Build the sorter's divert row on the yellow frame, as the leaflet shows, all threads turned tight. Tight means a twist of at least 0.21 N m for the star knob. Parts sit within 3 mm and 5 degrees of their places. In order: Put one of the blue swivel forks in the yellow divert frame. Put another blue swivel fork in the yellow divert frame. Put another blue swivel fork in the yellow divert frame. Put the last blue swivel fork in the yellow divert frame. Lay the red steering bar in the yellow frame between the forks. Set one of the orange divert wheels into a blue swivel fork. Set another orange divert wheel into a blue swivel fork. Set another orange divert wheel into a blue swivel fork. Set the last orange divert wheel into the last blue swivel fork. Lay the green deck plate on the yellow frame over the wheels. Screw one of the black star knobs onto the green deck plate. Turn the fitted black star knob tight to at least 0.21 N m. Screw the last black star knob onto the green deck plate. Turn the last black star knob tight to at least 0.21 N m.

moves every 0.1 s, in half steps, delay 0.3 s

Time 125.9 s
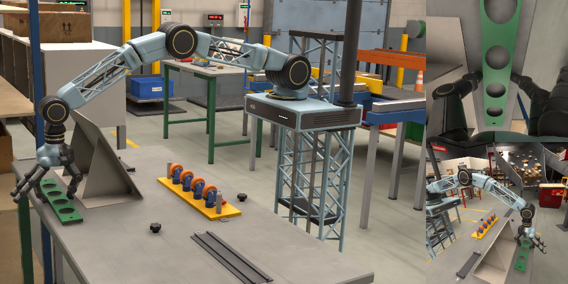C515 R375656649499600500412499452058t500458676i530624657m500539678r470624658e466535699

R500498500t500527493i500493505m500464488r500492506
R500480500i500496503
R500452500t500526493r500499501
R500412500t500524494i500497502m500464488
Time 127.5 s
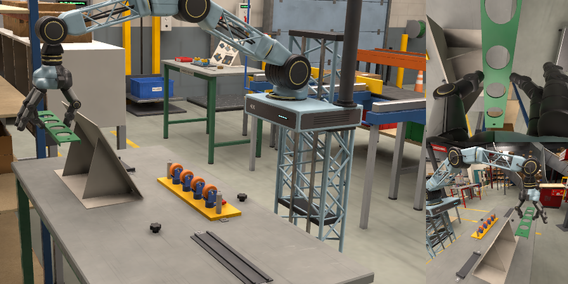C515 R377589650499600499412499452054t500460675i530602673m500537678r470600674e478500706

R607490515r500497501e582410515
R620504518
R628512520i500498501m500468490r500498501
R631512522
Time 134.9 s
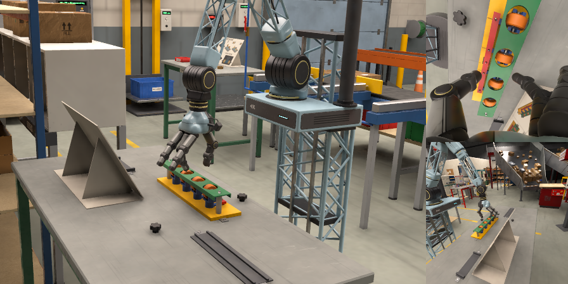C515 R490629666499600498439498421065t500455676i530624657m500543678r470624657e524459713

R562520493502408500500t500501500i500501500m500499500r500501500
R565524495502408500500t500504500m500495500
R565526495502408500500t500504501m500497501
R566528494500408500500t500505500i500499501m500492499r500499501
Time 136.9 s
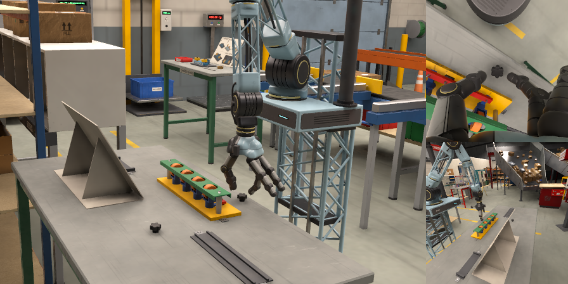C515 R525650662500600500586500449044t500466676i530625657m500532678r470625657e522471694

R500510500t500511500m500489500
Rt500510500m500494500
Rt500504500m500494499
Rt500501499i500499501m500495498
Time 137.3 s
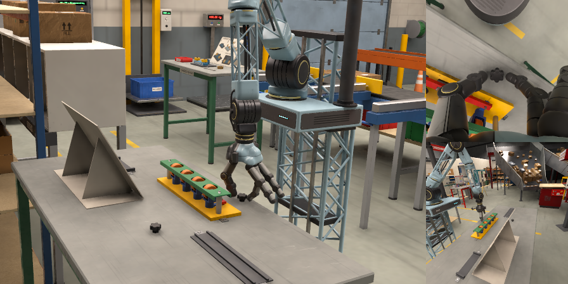C515 R525655662501600500586500449036t500469676i530625657m500528678r470625657e522474690

Rt500504498i500495505m500487496r500496503
Rt500509496i500493506m500482493r500493506
R500496502t500511496i500493506m500482493r500493506
R500478502500494500500t500512496i500492506r500492506
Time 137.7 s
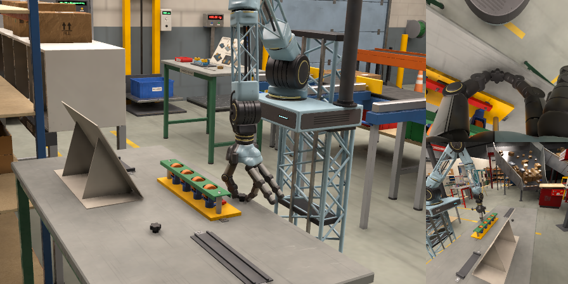C515 R525655662500600500586500449026t500474676i530624657m500523678r470624657e523474690

R500456500500486500500i500492506m500483494r500492506
R494434493500470500500i500492506r500492506e488458569
R493422487500454500500i500492505r500492505e490454579
R488422474500440500500i500492505r500492505e483464576
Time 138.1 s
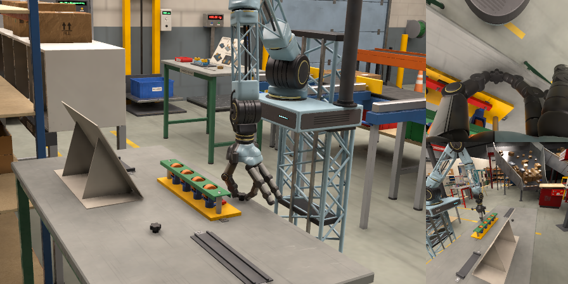C515 R525654662500600500587500450023t500475675i530617664m500521678r470617663e522473691

R476434459500432500500r500493504e463484560
R465448441500428498500i500493504r500492504e445504544
R457462424501422498500
R452472413500416500500r500494503
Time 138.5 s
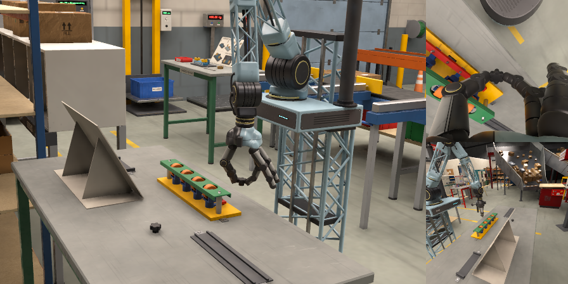C515 R523637658499600500599501484023t500475675i530606671m500521678r470606671e519464709

R446480406500420500500i500497501r500494503
R446486404500428500500
R456498422500450500500i500498501
R471508447498474500500i500496501
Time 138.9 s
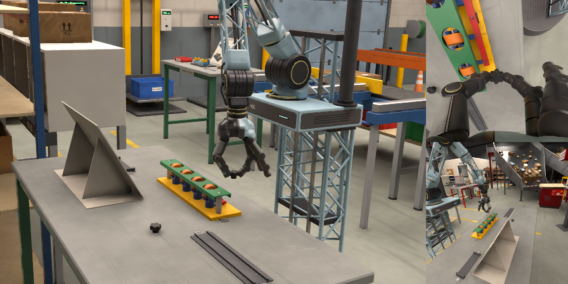C515 R514630642500600500592500540023t500475675i530600674m500521678r470599675e504471712

R486510475
R494506491
hold
hold
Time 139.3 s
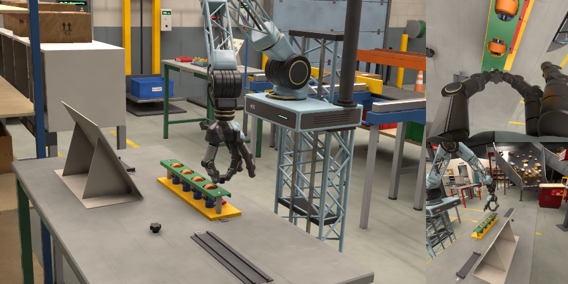C515 R506629628500600501575500566023t500475675i530596676m500521678r470595676e496479709

hold
R500502500
R498504499
R495508497
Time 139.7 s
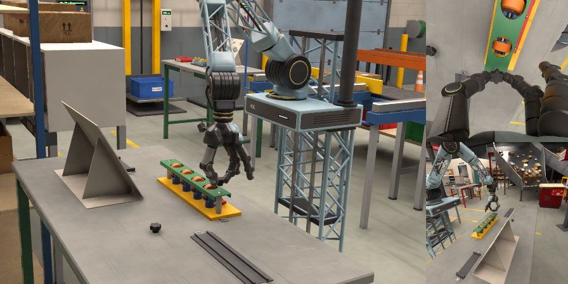C515 R506630628500600500575500566023t500475675i530594676m500521678r470595676e496479708

R495510497
R500512498
R502510500
R500510502
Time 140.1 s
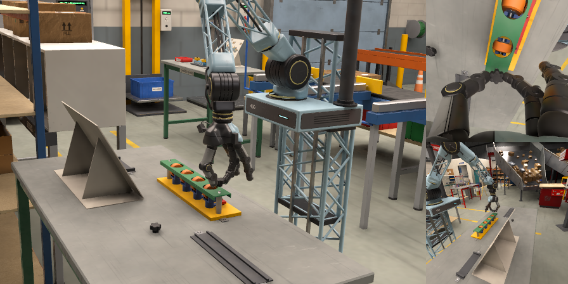C515 R505631627500600500575500566023t500475675i530594676m500521678r470595676e495480707

R500508502
R500508500
R500508500
R500510500
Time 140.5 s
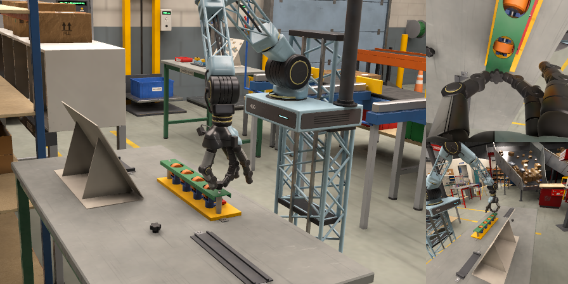C515 R505633627500600500575500566023t500475675i530594676m500521678r470595676e495481706

R498508500
R500500500
hold
R498500500
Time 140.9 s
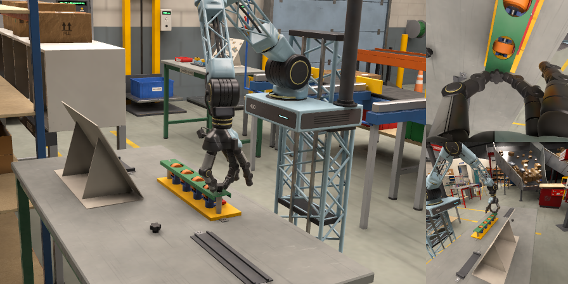C515 R505635627500600500575500566023t500475675i530594676m500521678r470595676e495482705

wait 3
R498500500500514500500
R498500500500528500500
R498500500500548500500
R500500500500564500500
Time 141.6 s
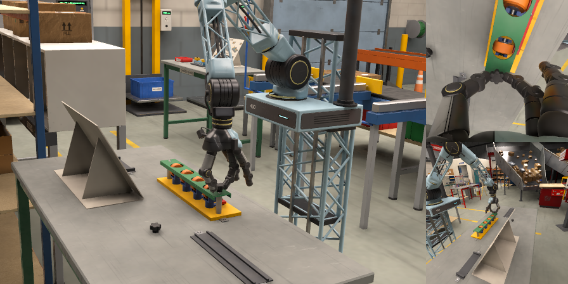C515 R505635627500600500576500565023t500475675i530594676m500521678r470595676e495482705

R500500500500584500500
R500500500500598500500
R500500500500606500500
R500500500500608500500
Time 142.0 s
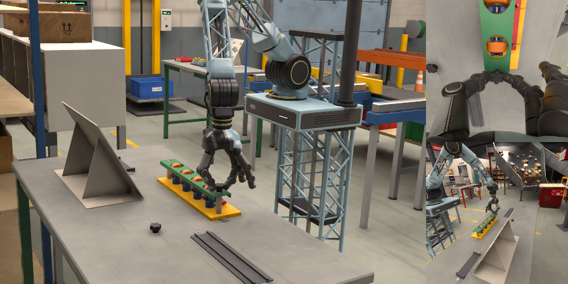C515 R505635627500600500594500533023t500475675i530595676m500521678r470595676e501479703

R500500500502608500500
R500500500502608500500
R500500500500610500500
R500500500500612502500
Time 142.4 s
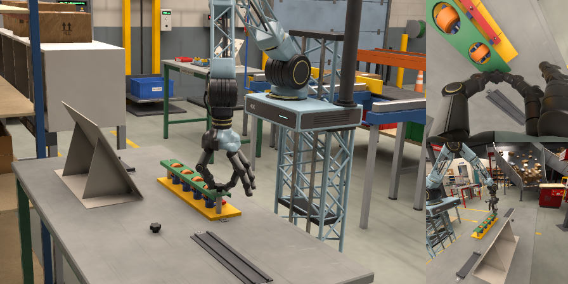C515 R505635627500600500595500468023t500475675i530595676m500521678r470595676e508476699

R500500500502612501500
R500500498502612500500
R500500500500614500500
R502500500500614500500
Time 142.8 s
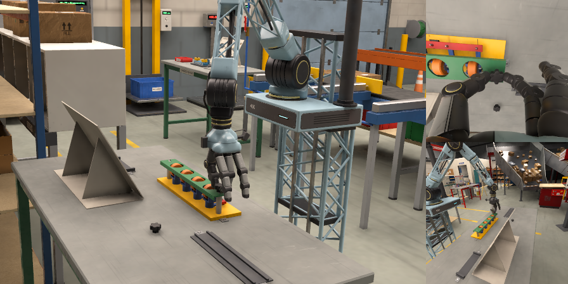C515 R505635627500600500534500406023t500475675i530595676m500521678r470595676e521472692

R501500498500614500500
R501500498500612500500
R501500498500612500500
R501500498502612500500
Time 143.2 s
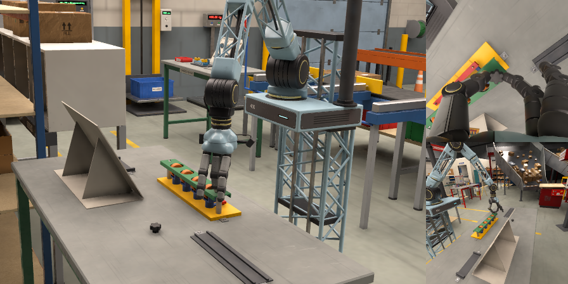C515 R505635627501600500454501411023t500475675i530595676m500521678r470595676e531472688

R501500498502614500500
R501500498500614500500
R501500498500612502500
R501500498500610500500
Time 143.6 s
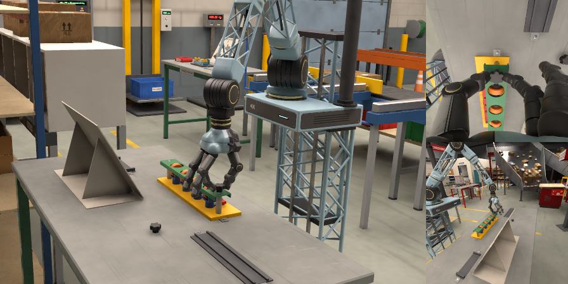C515 R504635628501600500404501472023t500475675i530595676m500521678r470595676e541472683

R501500496500610500500
R501500496500610500500
R501500496500608500500
R501500496500600500500
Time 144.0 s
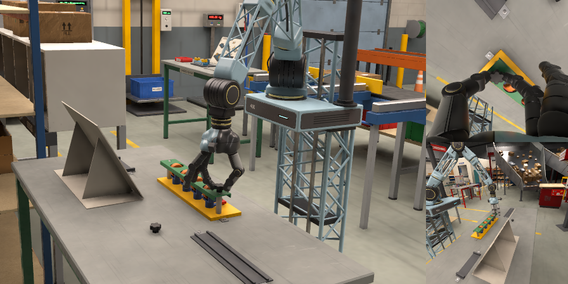C515 R505635628501600500414501551023t500475675i530595676m500521678r470595676e551474678

R501498496500590500500
R501500496500564500500
R501500496500530500500
hold
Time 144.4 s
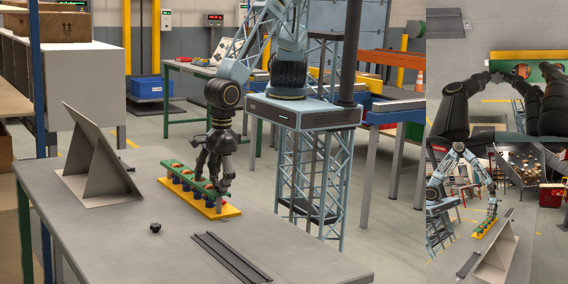C515 R505635628501600500472500596023t500476675i530595676m500522678r470595676e561477673

hold
R500500500500500500500
hold
hold
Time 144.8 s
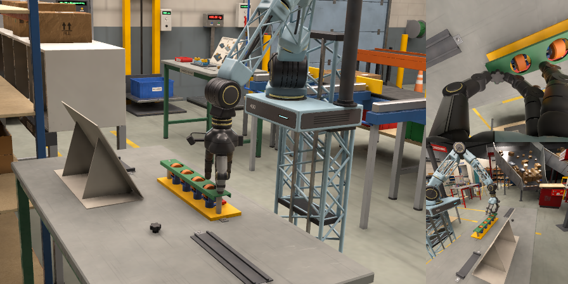C515 R505635628500600500493500600023t500477675i530595676m500522678r470595676e564477672

hold
R500500500500500500500
hold
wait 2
Rt500508497m500483494
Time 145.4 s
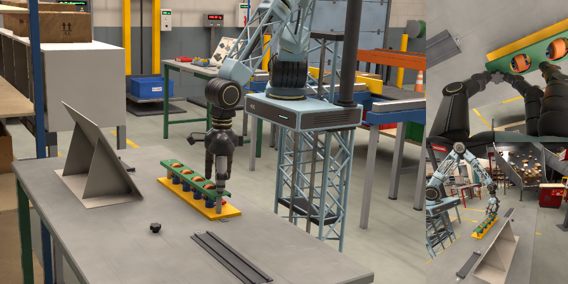C515 R505635628500600500495500600023t500477675i530595676m500522678r470595676e564478672

R500498498498496500500t500504499m500492498
R500496498498492499500t500499500m500500501
R500494498500486498500m500501500
R500494498500462500500t500499500
R500494500500434500500t500499500m500499499
R499496502500410500500t500497500i500502499m500500499r500502499
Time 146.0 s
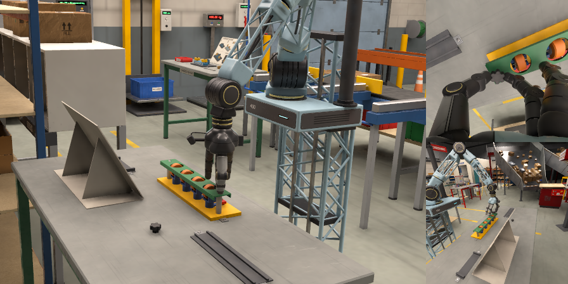C515 R505635628500600500492500600026t500476675i530595676m500524679r470595676e563477673

R498498500500398500500t500494500i500507497m500503498r500507497
R500500500500390500500t500490500i500518490m500507498r500517491
R500500502500388500500t500491500i500520489m500507498r500518489
R499500502500388500500t500495500i500516490m500504500r500515490
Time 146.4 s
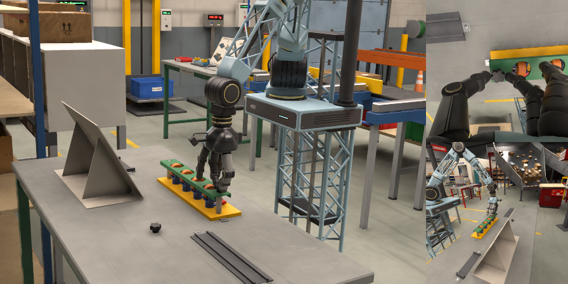C515 R505634627500600500454500589030t500474675i530595676m500527679r470595676e558475675

R498498500500388498500i500512491r500512491
R500498500500388498500i500509493m500499501r500511491
R500500500500388500500i500507494
R500500502498388500500r500505496
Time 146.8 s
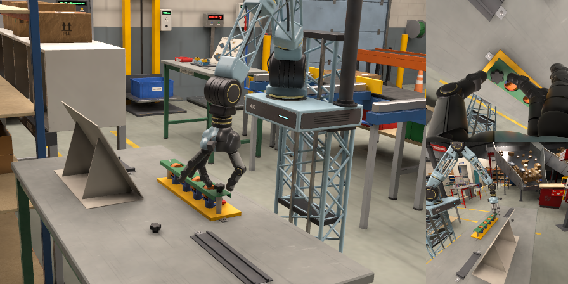C515 R505634627500600500402500519045t500465676i530616664m500533677r470614665e545472682

R500500500500388498500i500501499
R499500502500388498500r500501499
R498500500500388500500i500503497
R500500500500388500500i500504496
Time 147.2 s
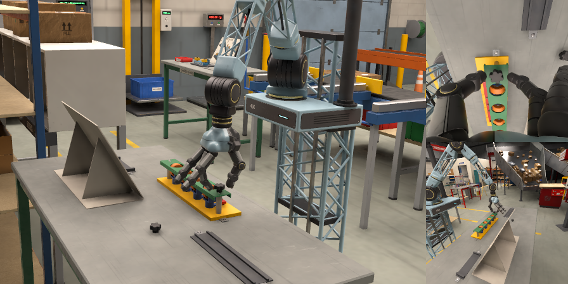C515 R505634627500600500419500441044t500465676i530621660m500532678r470624657e535471687

R500500502500388500500r500504497
R500500502500388498500i500503497
R500500502500388498500r500504497
R500500500500388500500r500501499
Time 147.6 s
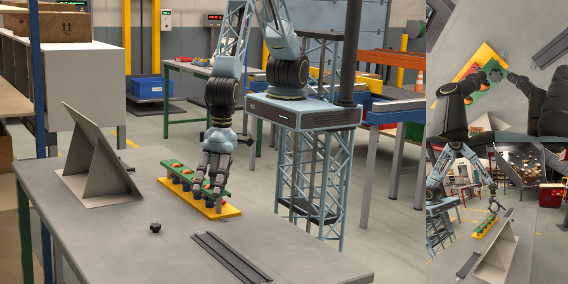C515 R505634627500600501487501401044t500465676i530621660m500532678r470621660e525471691

R500500500500390500500i500503497
R500500500498392500500
R499500502498392499500i500503497r500502498
R500500502500392498500i500503497
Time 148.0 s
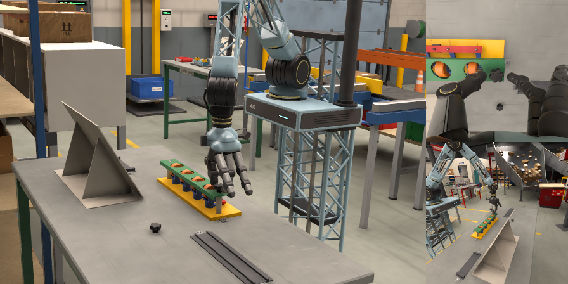C515 R505634627500600501564501423044t500465676i530620661m500532678r470625657e514473696

R500500502500394500500i500503497
R500502500500398500500i500503497
R500504502500404500500i500507494m500499500r500502498
R498504500500424500500t500504500i500508493m500496500
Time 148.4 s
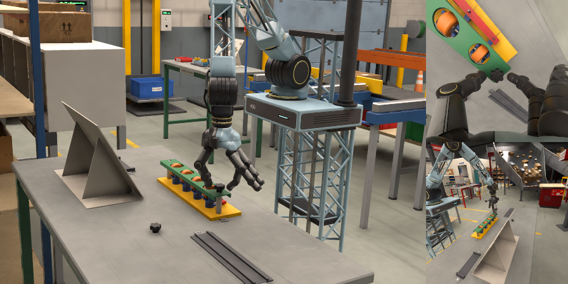C515 R505634627500600500600500490044t500465676i530618663m500532678r470623659e504477702

R500506500500450500500t500507500m500492500
R502504500500474500500t500510500m500490500
R502504501t500511500m500490500
R500502502500508498500t500502500i500503497m500496499r500502498
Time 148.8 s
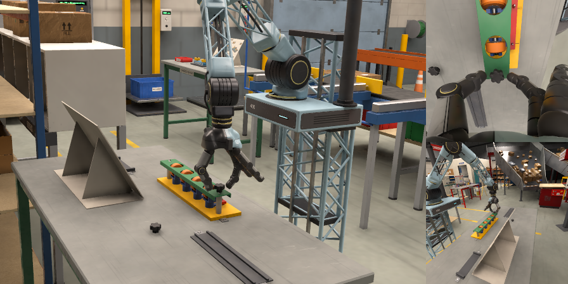C515 R505634627500600500587500550041t500467676i530621660m500530678r470622659e496481705

R498502500500520498500t500504499i500499500m500491497r500499501
R500502500500546500500t500508497i500496503m500485494r500495504
R500500500500576502500t500509497i500493505m500484494r500492506
R500500500500598502500t500511497i500494504m500482494r500491507
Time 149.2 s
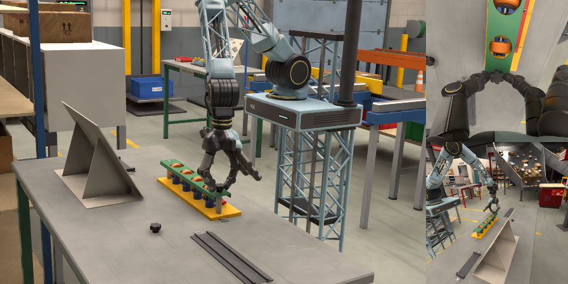C515 R505635627500600500585500553027t500473676i530621660m500524678r470622660e496481705

R500500498500606500500i500496503r500492506
R500500498500608500500r500492505
R500498498500608500500i500501499r500494504
R500500498500608500500r500495503
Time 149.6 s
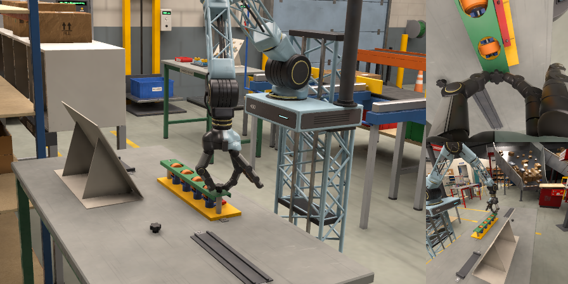C515 R505635627500600500600500500024t500475675i530608670m500522677r470614666e504477700

R500500500500610500500t500510496r500494504
R500500500500612500500
R500500500502612500500
R500498498502612500500r500499500
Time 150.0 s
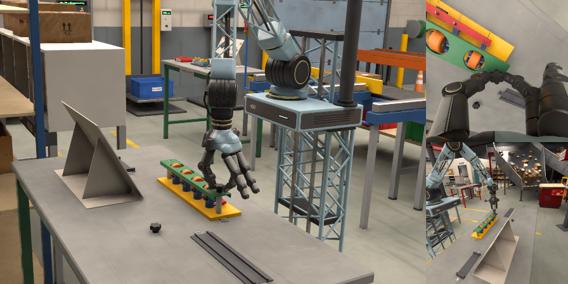C515 R505635627500600500577500437024t500475676i530605672m500522677r470607671e512475697

R500498498500612500500
R500498500500612500500
R500500500500612500500i500505497m500486495r500498501
R502500500502612500500r500496502
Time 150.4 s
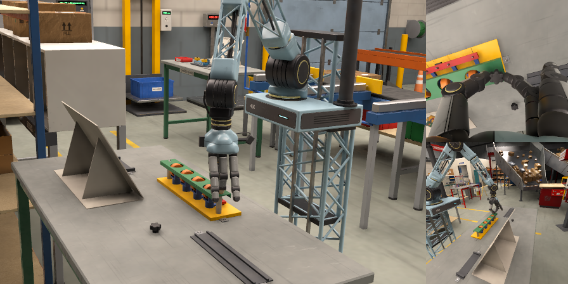C515 R505635627501600500497500400024t500474675i530603673m500521677r470601674e525472690

R502498500502612500500
R501500498502612500500
R501498498500612500500
R501498498500612502500t500511496r500498501
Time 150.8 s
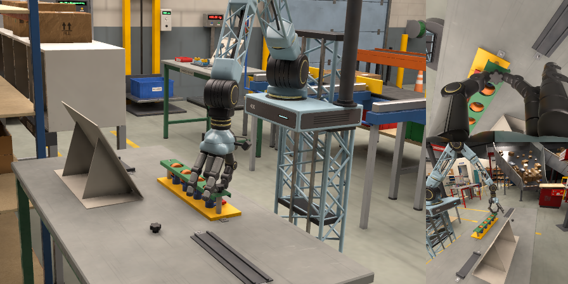C515 R504636627501600500426501433023t500474675i530606671m500521677r470600675e535472686

R501498498500612500500
R501498498500612500500e559510471
R501498498500612500500
R501498496500612500500
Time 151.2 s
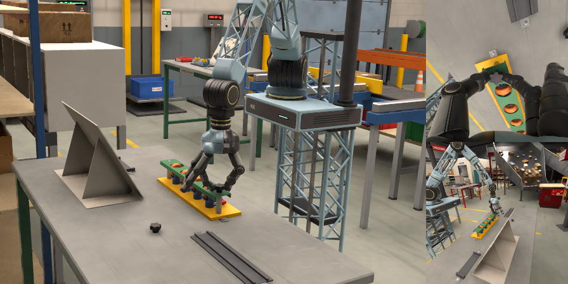C515 R504636628501600500400501508023t500474675i530608670m500521677r470598675e545473681

R501498496500610500500
R501498498500604500500m500483494r500499500
R501498496500592500500
R501500498500570500500
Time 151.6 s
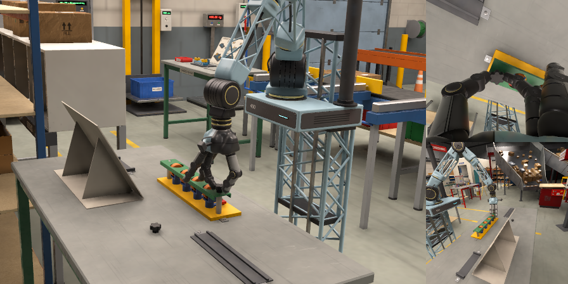C515 R505636628501600500437501578023t500476675i530608670m500522678r470597676e557475675

R501500498500536500500t500508497r500499500
hold
hold
R500500500500500500500
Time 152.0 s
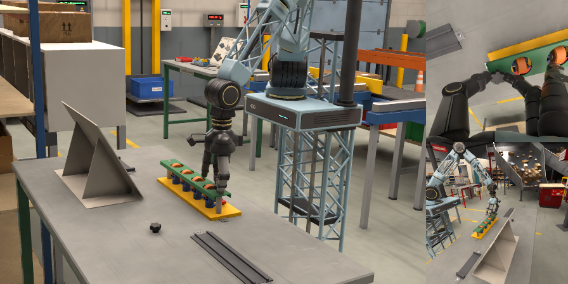C515 R505636628500600500488500599023t500477675i530608670m500523678r470596676e563477672

hold
hold
hold
R500500500500500500500
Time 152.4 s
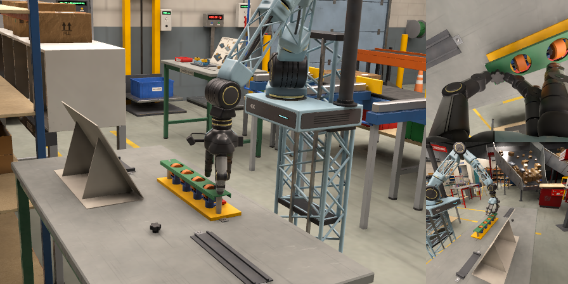C515 R505636628500600500494500600023t500477675i530608670m500523678r470595676e564478672

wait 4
Rt500504499m500491497
R501498498500496500500t500499500m500499500
R501496498500492498500m500501500
R500494498500484498500t500499500
R498492500500462500500t500498500m500499499
